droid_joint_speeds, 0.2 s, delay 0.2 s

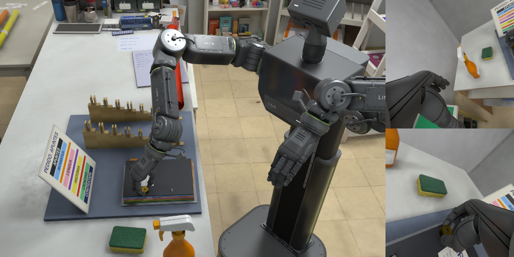R joints 108 29 -122 92 66 -52 79, 620 -117 62, 0 0 -100, 100 -4 0, 14, tips 11 26 104, 20 51 105, 6 54 106, -8 34 49, -18 33 44. L joints -10 130 38 121 106 -63 55, 444 225 305, 0 0 -100, -100 0 0, 81, tips 13 10 103, 18 -89 104, 3 -90 105, -11 -90 102, -24 -88 86. Torso joints 803. Base. Camera 1039 563 990, -50 -56 -66, -75 66 1

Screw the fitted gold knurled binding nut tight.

[0.00, -0.01, 0.00, -0.01, 0.00, 0.00, 0.00, 1.00, 0.000, 0.000, 0.000, 0.000, 0.000, 0.000, 0.000, 0.000, 0.000, -0.005, 0.004, -0.004, -0.001, 0.004, -0.005, 0.00, -0.01, 0.00, 0.00, 0.00, 0.00, -0.01, 0.00, 0.000, 0.000, 0.000, 0.000, 0.000, 0.000, 0.000, 0.000, 0.000, 0.000, 0.000, 0.000, 0.000, 0.000, 0.000, 0.000, 0.000, 0.000, 0.00]
